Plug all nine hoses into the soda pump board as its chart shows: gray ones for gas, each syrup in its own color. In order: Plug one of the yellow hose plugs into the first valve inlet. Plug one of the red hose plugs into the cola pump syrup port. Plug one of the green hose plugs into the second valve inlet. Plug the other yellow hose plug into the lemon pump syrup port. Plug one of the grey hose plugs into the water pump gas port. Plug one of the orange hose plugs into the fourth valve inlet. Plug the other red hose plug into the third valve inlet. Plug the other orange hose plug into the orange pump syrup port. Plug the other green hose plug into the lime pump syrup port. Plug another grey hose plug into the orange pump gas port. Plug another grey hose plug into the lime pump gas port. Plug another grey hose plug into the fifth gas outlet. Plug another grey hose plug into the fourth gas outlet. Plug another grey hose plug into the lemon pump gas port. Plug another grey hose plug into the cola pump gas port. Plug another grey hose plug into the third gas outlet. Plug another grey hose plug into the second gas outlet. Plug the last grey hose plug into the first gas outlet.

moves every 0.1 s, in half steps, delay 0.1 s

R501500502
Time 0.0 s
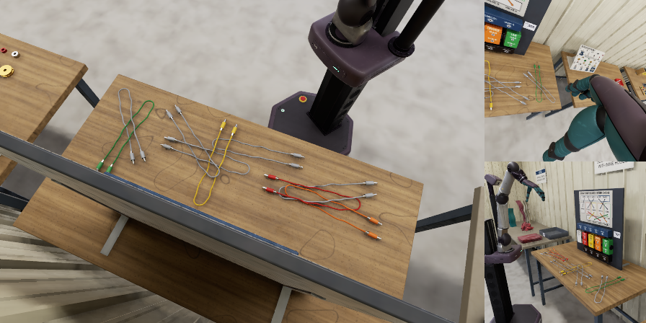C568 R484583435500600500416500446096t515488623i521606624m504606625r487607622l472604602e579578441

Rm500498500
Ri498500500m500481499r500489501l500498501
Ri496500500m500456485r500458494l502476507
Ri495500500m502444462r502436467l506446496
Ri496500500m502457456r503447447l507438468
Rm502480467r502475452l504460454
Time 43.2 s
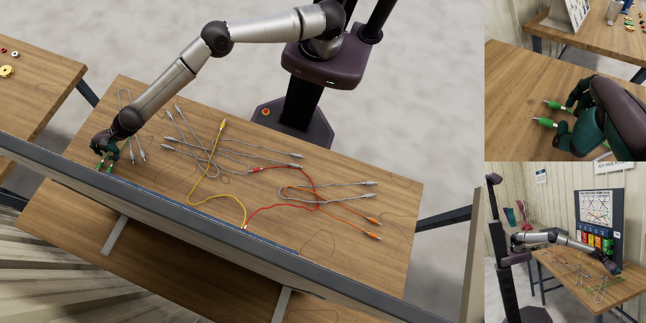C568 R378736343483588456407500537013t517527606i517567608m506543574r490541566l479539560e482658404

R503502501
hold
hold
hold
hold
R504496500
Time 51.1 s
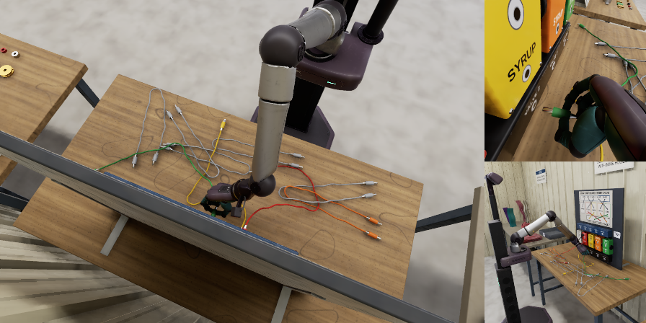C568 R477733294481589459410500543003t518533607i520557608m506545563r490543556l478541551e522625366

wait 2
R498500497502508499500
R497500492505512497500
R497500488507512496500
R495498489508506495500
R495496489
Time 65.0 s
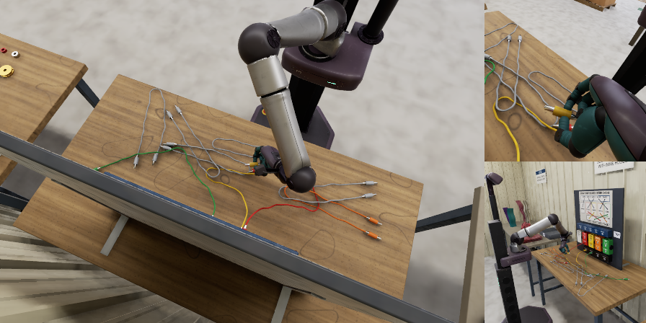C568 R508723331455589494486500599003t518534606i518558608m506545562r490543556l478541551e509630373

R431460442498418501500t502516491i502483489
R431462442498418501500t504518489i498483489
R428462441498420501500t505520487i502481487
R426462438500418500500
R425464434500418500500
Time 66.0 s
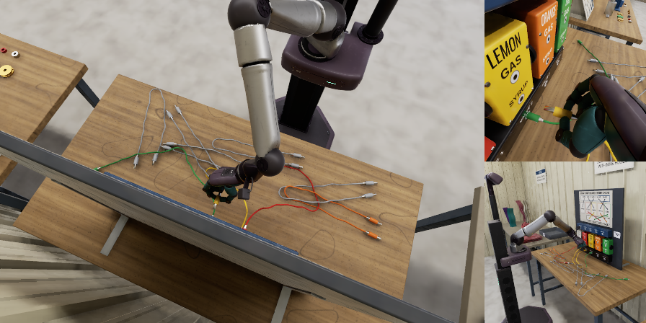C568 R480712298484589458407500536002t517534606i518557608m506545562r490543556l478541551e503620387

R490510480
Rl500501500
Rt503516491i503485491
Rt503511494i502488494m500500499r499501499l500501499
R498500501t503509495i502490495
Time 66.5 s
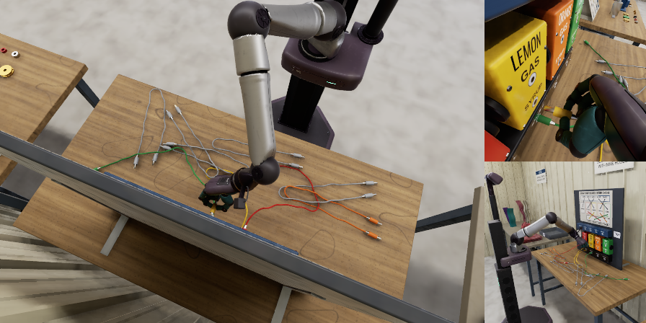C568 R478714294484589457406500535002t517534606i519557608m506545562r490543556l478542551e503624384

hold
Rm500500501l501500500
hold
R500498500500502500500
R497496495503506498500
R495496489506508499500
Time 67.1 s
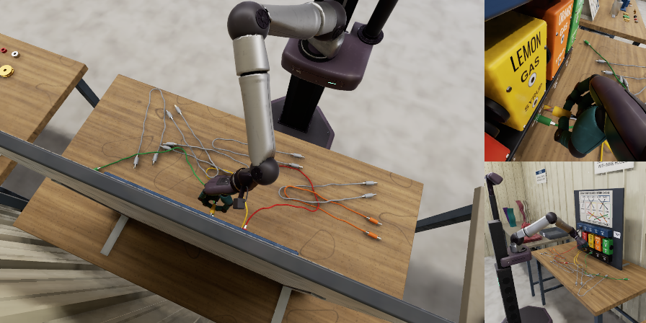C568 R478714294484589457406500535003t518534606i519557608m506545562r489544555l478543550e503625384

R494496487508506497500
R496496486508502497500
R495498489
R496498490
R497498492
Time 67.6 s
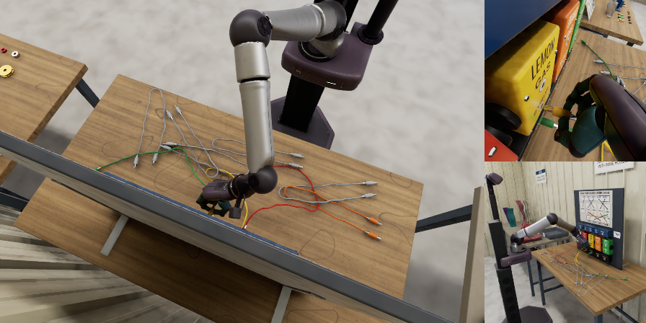C568 R476714291484591463408500539003t518534606i519557608m506546563r489544555l478543550e504627380

R497498495
R498498497
hold
hold
hold
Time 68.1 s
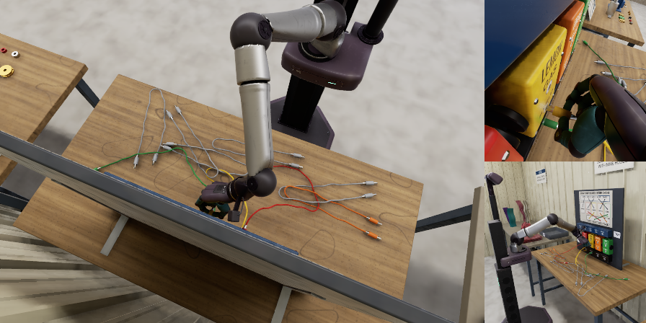C568 R476714289484591463408500539003t518534606i519557608m506546563r489544555l478543550e504628379

hold
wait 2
R499500503
hold
hold
R499498503
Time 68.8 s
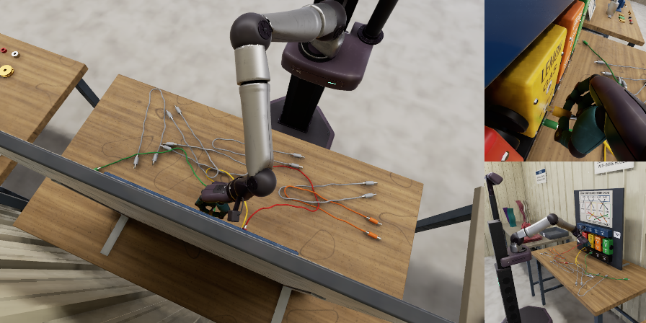C568 R476714289484591463408500539003t518534606i519557608m506546563r489544555l478543550e504628379

R498498501
hold
R498498497
R497498495496502500500
R497496492492502503500t501510495r500500501l500499501
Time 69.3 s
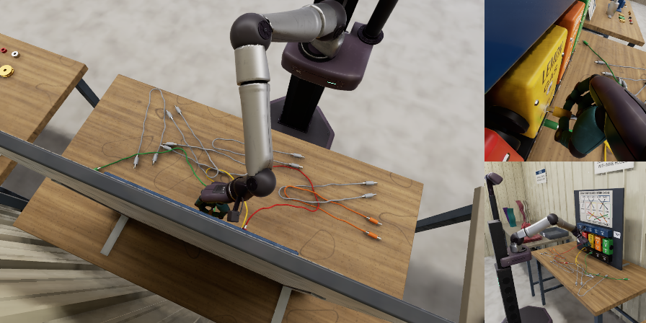C568 R476714289484591463408500539003t518534606i519557608m506546563r489544555l478543550e504628379

R497496488490500504500t502512493i502488492
R496494486490500504500t502514492i502486491
R496494486t503516490i503484489
R497494483t503518489i502482488
R494494480t505520488i503480486
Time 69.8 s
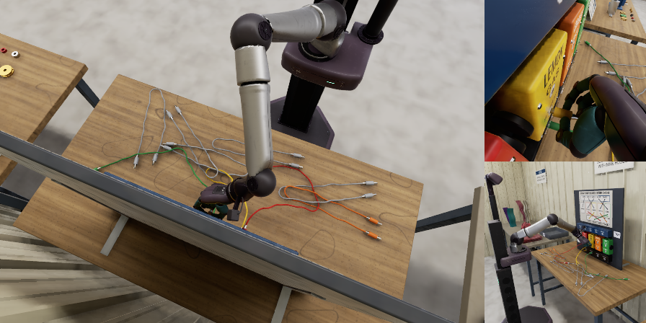C568 R475713287482589458408500539002t516534606i519557608m506546563r489544556l478542551e505629379

R494496480498498501500
hold
Rt505520488
hold
hold
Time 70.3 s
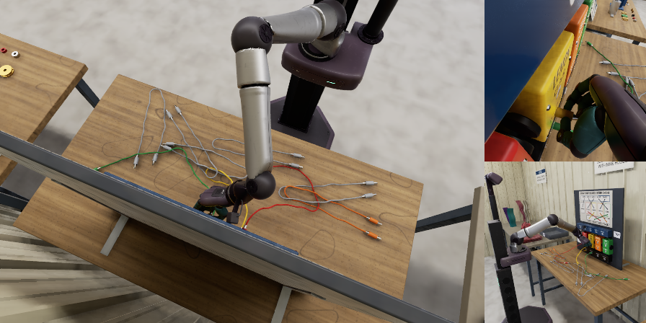C568 R474713285482589457408500539002t515534606i518557608m506546563r489544556l478542551e505630378

hold
R499496498
R498498504
R500498507
R501498509
hold
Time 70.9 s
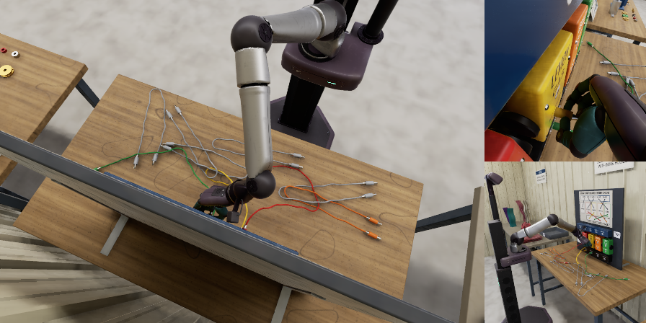C568 R475714286482588457408500539002t516534606i518557608m506546563r489544556l478542551e505629378

Rt503516490i504483489r500500499
Rt502512493i503487492m500500499l500501499
Rt502514492i503485491
Rt502516490i503484489l501500500
Rt502514493i503486492m500500501l501500500
Rt500505498i500495498
Rt500499500i500501500m500500501l499500500
Rt500496501i500503500
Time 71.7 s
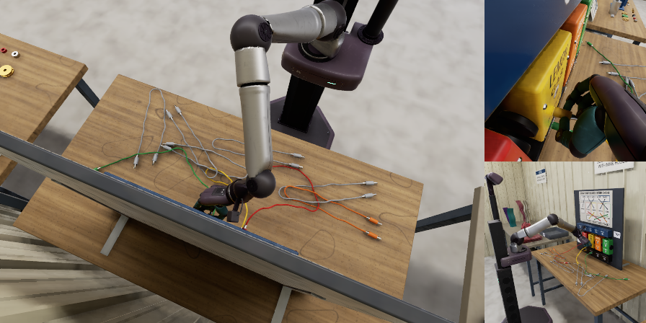C568 R475713286482589457408500539003t517534607i518557608m506545562r490543555l478542550e505629378

Rt500495500i499505499m500500499
Rt500492500i498509499m500499505r500498504l501500501
Rm500498507r501496505l501499503
Rt500499499i499504500m500499508r500499505l501498504
R502496503m500499507r500499503l501498506
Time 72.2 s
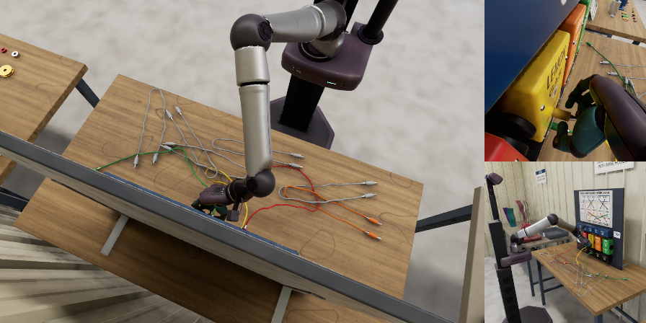C568 R474713287482589457408500539015t517525607i517566608m506544566r490541558l477542551e504629379

R507474515500498500500i500499500r500500502l501499503
R513452532500492500500m500500503r500500502
R527440561500476500500t501501500r500500502l501500502
R545448583502460499500r500500502e488418602
R576470584503446501500r500500502e493424601
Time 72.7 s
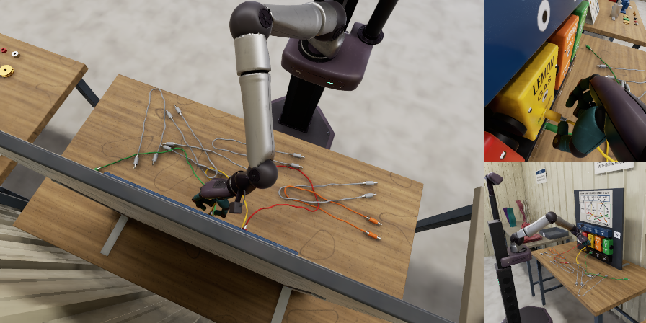C568 R477707291484588456406500534013t517527606i517567608m506544574r490541562l478540556e504622385

R607494565503438501500r500500502l500500502
R630514539502436499500r500500502
R639526522503438498500
R641530513503438498500l500499501e503494508
R640530512503440501500e499502498
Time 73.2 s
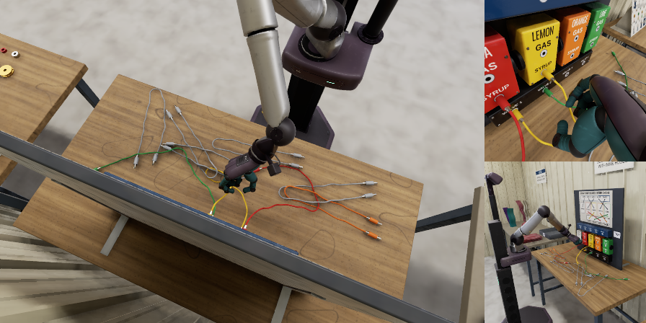C568 R500706304505589455401500489012t518528606i517567608m506544574r490541565l478540559e504609401

R637528511503440501500e497508492
R638528510501440502500e497512483
R638530510503440501500e497518476
R640530509502440499500
R638530510502440499500
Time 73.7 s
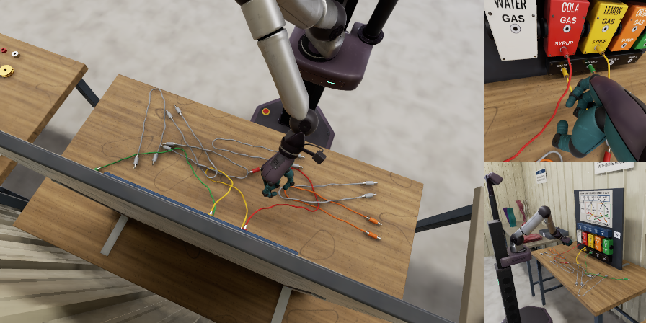C568 R532713306523590464416499445012t518528606i517567608m506544574r490541566l478539560e504611398

R638528510500440500500
R638530510501440502500e504532450
R638530510501440502500e510536444
R638530510501440502500e516536438
R638528510500442500500e528534435
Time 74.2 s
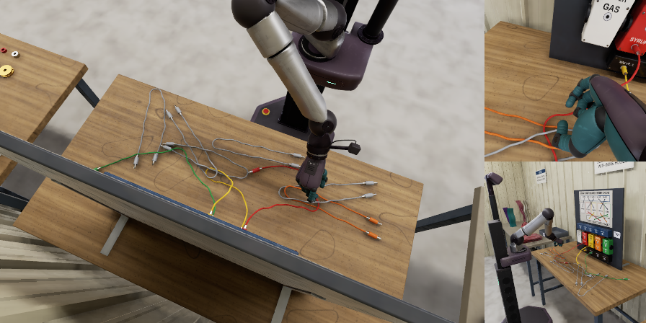C568 R564720309535591479450500413012t518528606i517567608m506544574r490541566l478539560e506617388

R638528510500442500500e537532432
R636532509501440502500e545532429
R623540508499440503500e546536431
R606550507499444503500e542542436
R567558505498452501500
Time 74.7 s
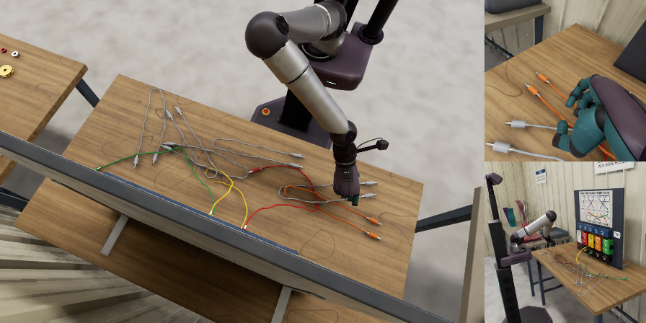C568 R595727311539592498494500400012t518528606i517567608m506544574r490541566l478539560e514624372

R531558504500464500500
R504542502500480500500
hold
hold
hold
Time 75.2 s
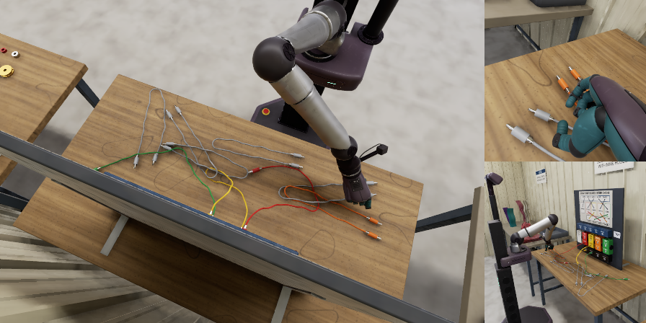C568 R603738312538592508519500402012t518528606i517567608m506544574r490541566l478539560e518632365

hold
hold
R513510501499506498500
R529524501499512498500
R539536502499516498500
R539540502500516500500
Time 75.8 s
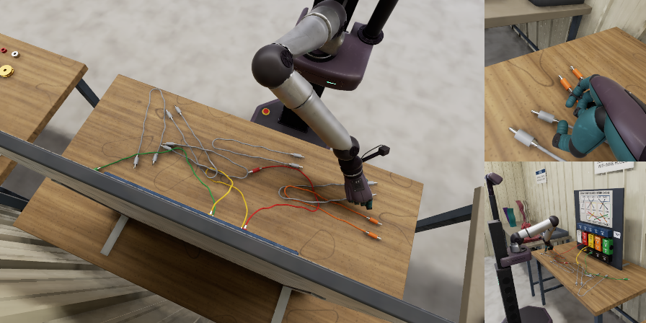C568 R606741312539592506515500401012t518528606i517567608m506544574r490541566l478539560e517636363

R527538502500512500500
R515532502500508500500
R503522498
R501514494
R502508492
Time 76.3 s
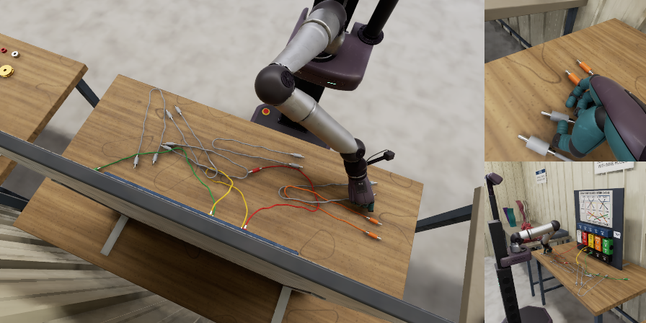C568 R611748311539592503508500400012t518528606i517567608m506544574r490541566l478539560e519647358

R502506492
hold
R499500498
hold
hold
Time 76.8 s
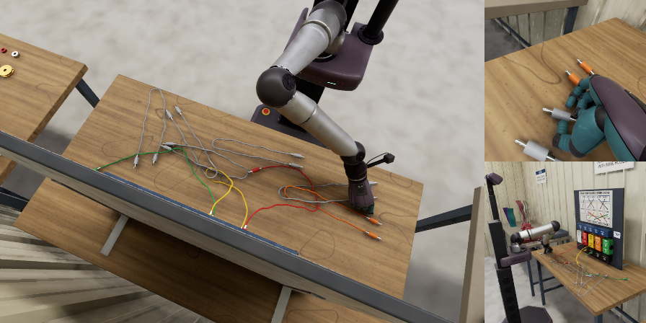C568 R612750310539592503508500400012t518528606i517567608m506544574r490541566l478539560e520649357

hold
Rt500505500i501495500
hold
Ri501495500
Ri500495500
Rt500501500i500495500
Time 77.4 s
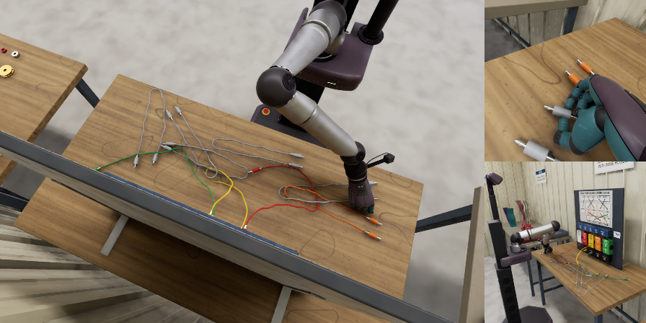C568 R612750310539592503508500400005t518532606i518562608m506544574r490541566l478539560e520649357

Rt500497500i501495500
Rt500501498i501497498l501500499
Rt500506496i501495496m500500497r500500497l501500497
Rt501511495i501493495
Rm500500497r500500497
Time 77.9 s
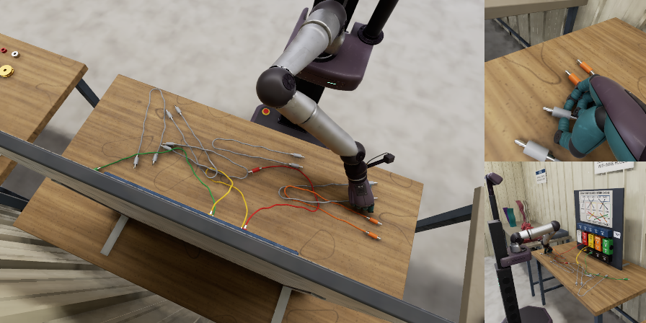C568 R612750310539592503508500400003t518533605i519558607m507544572r490541564l479539558e520649357

Rt501510496i502490496m500500497r500500497l501501497
Rm500500497
Rm500500497r500500497
Ri501490495m500500497r500500497l500500498
hold
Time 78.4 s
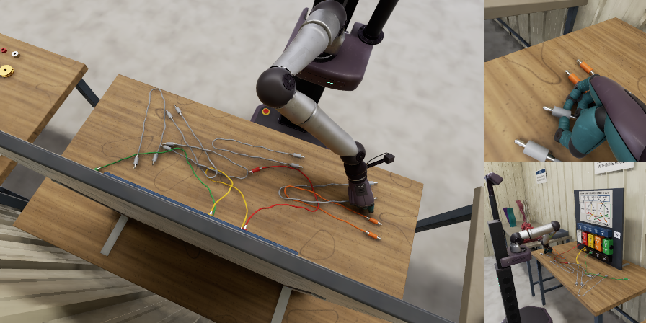C568 R611750310539592503508500400002t518534606i519558608m507544568r490540560l479540555e520649357

Rm500500497r500501497l500500498
hold
R499488503t502515492i503485491m500501498l500501499
R499468503t502519489i504482488m500501498r499501499l500501499e497476507
R499440503500510500500t502520488e502452511
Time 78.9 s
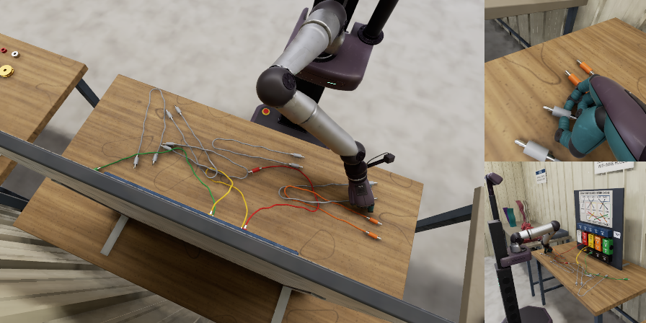C568 R612749310539592503508500400002t518534606i519557607m507544564r490541557l479540552e520648357

R499414503500526500500t503521487i504480487r499501499l500501499
R487400501500546500500r500501499
R469394496499564498500l500501499
R438404487499576498500e505434527
R409420479499582498500e497446530
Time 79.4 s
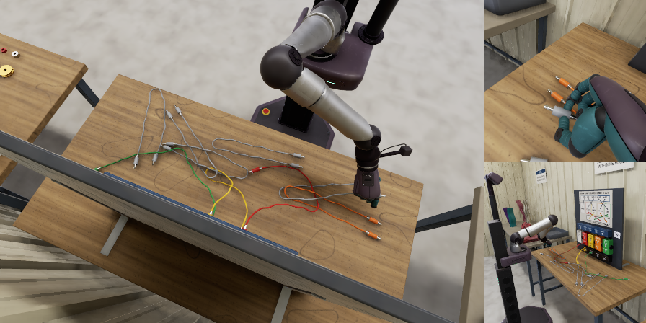C568 R608729308539592491478500403002t518534606i519557608m507545563r490543556l478542551e522634361

R389436473500582500500e491454531
R378444470500582500500e492460529
R373446466500582500500e493466526
R373446466500584500500e495470522
R372446465500584500500e499476517
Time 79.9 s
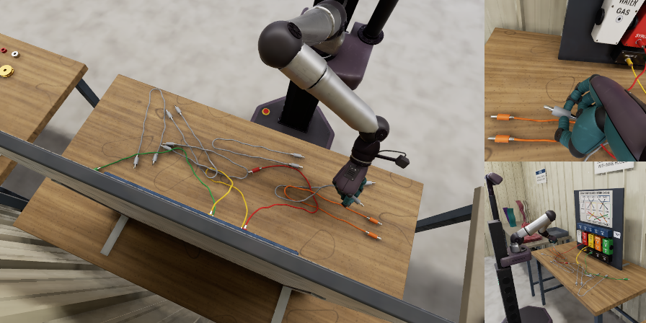C568 R583715301527591469424500435002t518534606i519557608m507545563r490543556l478542551e520624368

R373446466500584500500e502482511
R372448465500584500500e501488506
R372448465500584500500e504496500
R372448462500582500500
R375450458498582501500
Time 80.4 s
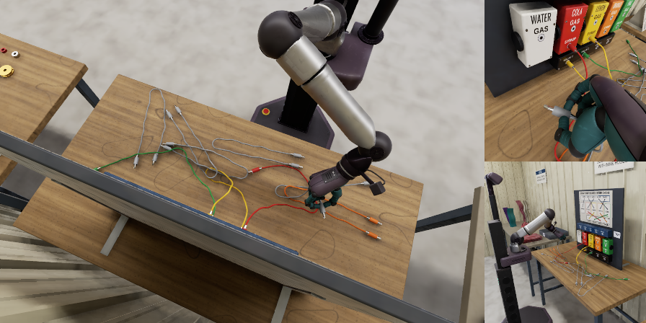C568 R554704292503591459400501493002t518534606i519557608m507545563r490543556l478542551e520620371

R385464449498570501500
R403484436498554501500
R428504430500532500500
R450516432
R472518451
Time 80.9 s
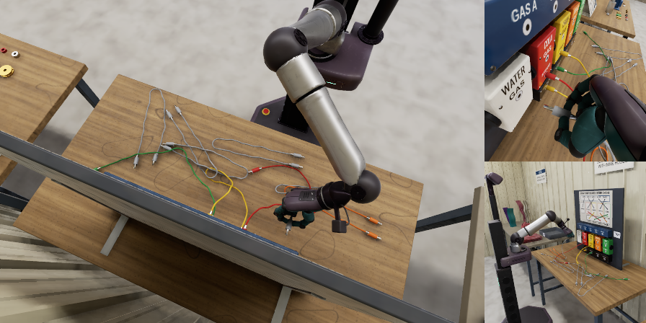C568 R531699279486591461407501536002t518534606i519557608m507545563r490543556l478542551e523625365

R487510475
R496502493498500501500
hold
hold
hold
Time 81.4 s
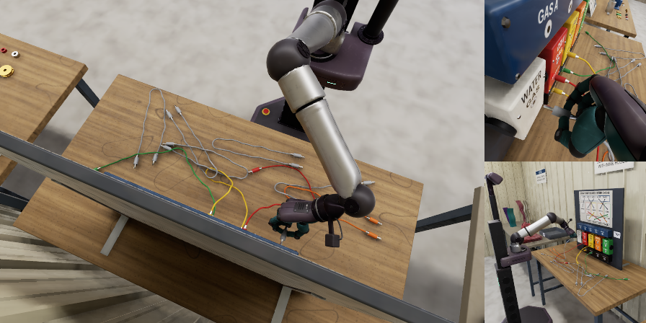C568 R529701274485591461407501537002t518534606i519557608m507545563r490543556l478542551e526629361

hold
R500494496504504500500
R498492489510506496500
R497490483514506496500
R495492484515504493500
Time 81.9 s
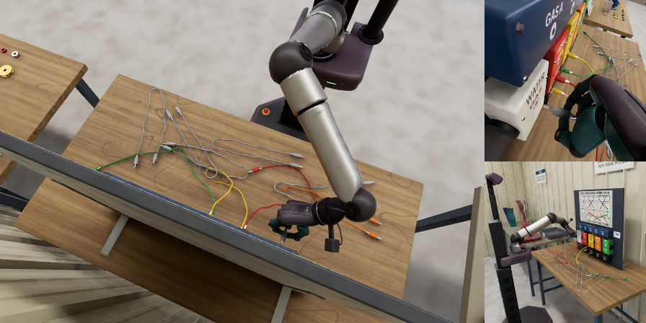C568 R528700272485592465408500539002t518534606i519557608m507545563r490543556l478542551e527630360

R494494490
R495496492
R494498494
R494498494
hold
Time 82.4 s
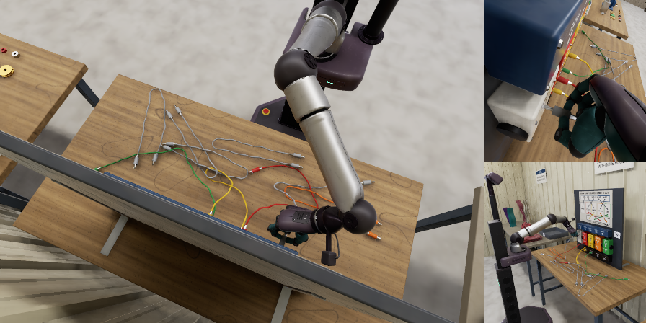C568 R527700270487595470409500541002t518534606i519557608m507545563r490543556l478542551e530633357

hold
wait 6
R497498502
R497498499
R495498496
R496498493
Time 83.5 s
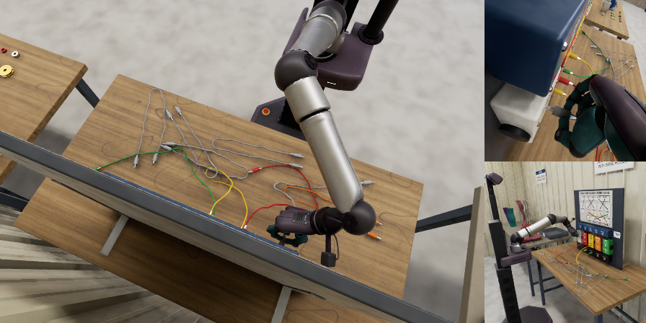C568 R527699269487595470409500541002t518534606i519557608m507545563r490543556l478542551e530634357

R494498490
R494498487
R494496487
R493496485
R492496484
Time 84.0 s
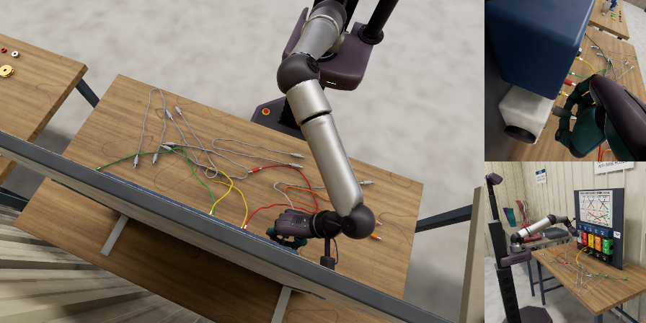C568 R527699267487595470409500541001t517535606i518557608m507545563r490543556l478542551e532635356

R493496481
hold
hold
hold
R496498498
R498498504500498500500
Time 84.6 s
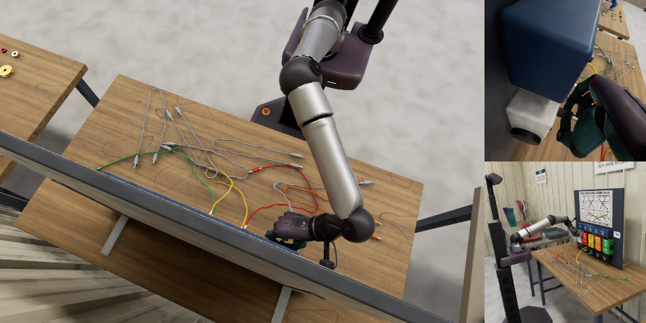C568 R526699265487595470409500541001t516535606i518558608m507545563r490543556l478542551e533637354

R498500508
R500498507
R500498507
hold
hold
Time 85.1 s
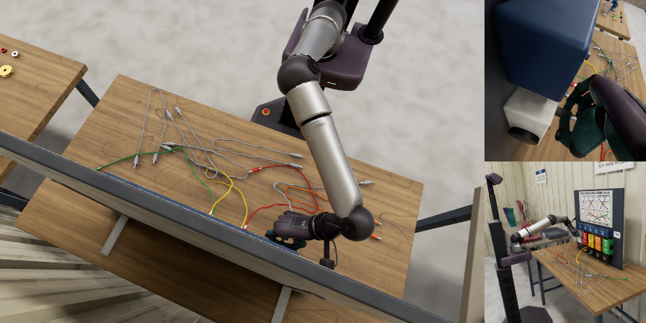C568 R526700266487595470408500540001t517535606i519557608m507545563r490543556l478542551e532636355

hold
Rt501511494i502489494
Rt499500500i500499500
Rt500498500i500502500
Rt500496500i500504500
Rt500492501i499509499m500499503r500499502l500499501
Rt500491501i499509499m500500506r500497503l501497503
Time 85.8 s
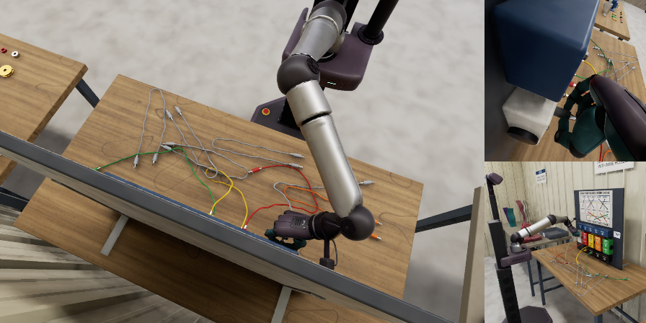C568 R526699266487595470408500540005t518532607i518560609m507545563r490543556l478542551e532635355

Rt500496500i499505499m500500506r500498506l500499504
Rt500501499m500500506r500499504l501499503
R501486509i500499500m500499505r500500503l500501504
R507462522500496500500m500499505r500500502l501499504
R517444546498486501500r500500502l501499504
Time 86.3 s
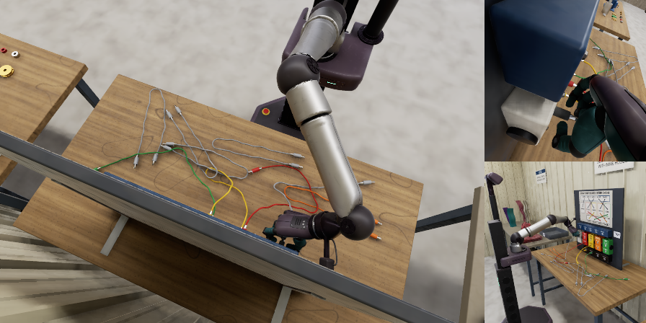C568 R526699267487595471408500540014t518527607i517567607m507544571r490540561l478540555e532635356

R533442576497470502500r500500502e445422570
R556466590496454500500r500500502
R585500583496442500500r500500502l500500501
R610532563496438500500r500500502
R623552541494438499500
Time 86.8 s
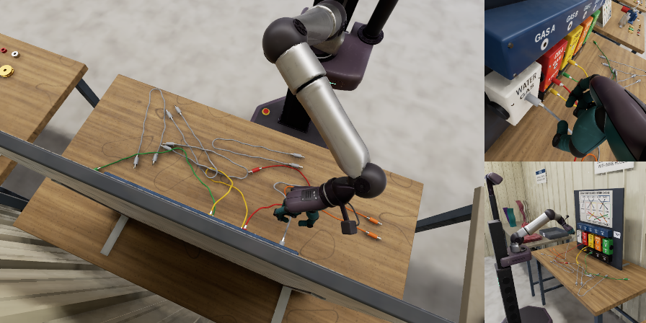C568 R536691281494594465401500516012t517528606i517567608m507543574r490540565l479539559e522620369

R625560530494442499500
R625562526494442499500e504518483
R624564524494442499500
R624564524493442497500
R623562522495444496500
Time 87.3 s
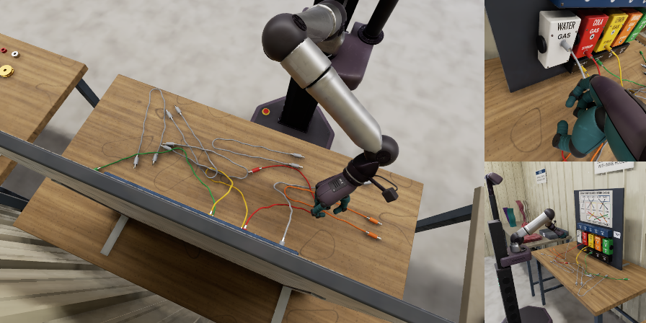C568 R564704288511592463405499470012t517527606i517567608m507543574r490540566l479539560e523621368

R624562524495444496500
R623564522495442496500e517546463
R621568523495442496500
R607576520496442493500
R582584515496444493500
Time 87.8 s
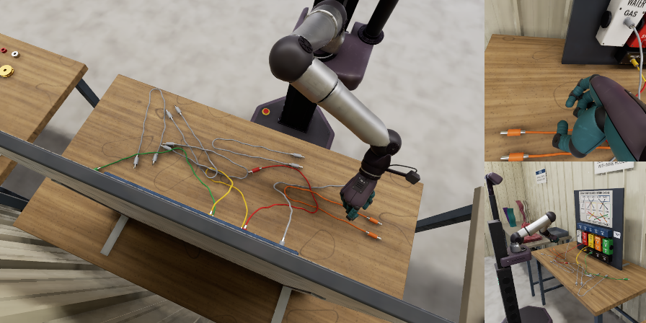C568 R593719292529590468427499432012t517527606i517567608m507543574r490540566l479539560e527629361

R551588510497452495500
R522580505497460495500e483564487
R507560503498474497500e480552494
hold
R496510500499496498500
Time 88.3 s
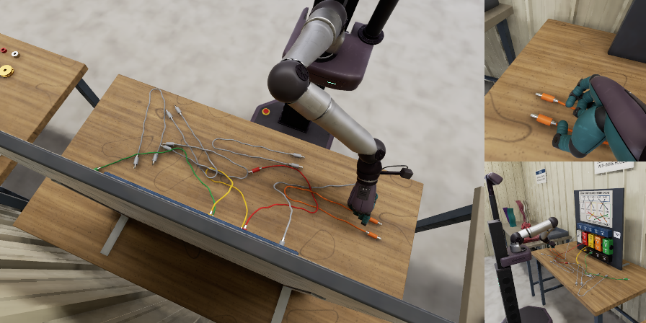C568 R606737295541589479455500411012t517527606i517567608m507543574r490540566l479539560e526642356

hold
hold
hold
hold
R512512497
R526526493
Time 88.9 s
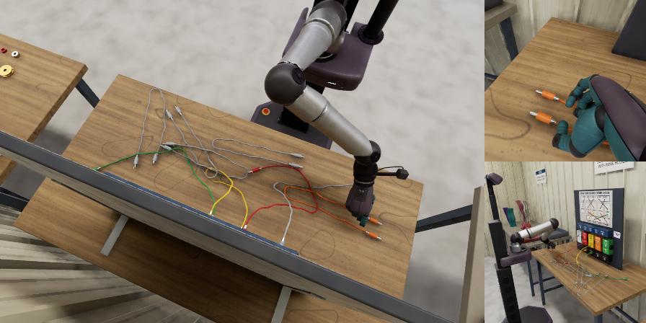C568 R605738295542588480456500410012t517527606i517567608m507543574r490540566l479539560e525643356

R539540490500498500500
R538544488
R526542493
R512534497
R504522502
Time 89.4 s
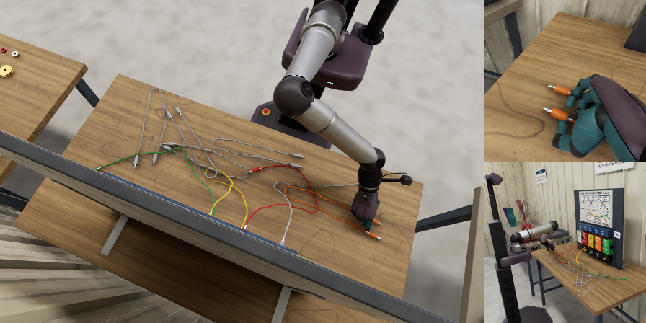C568 R612746292543588480457500410012t517527606i517567608m507543574r490540566l479539560e532651351

hold
R499504503
R499500503
hold
Rm499500500
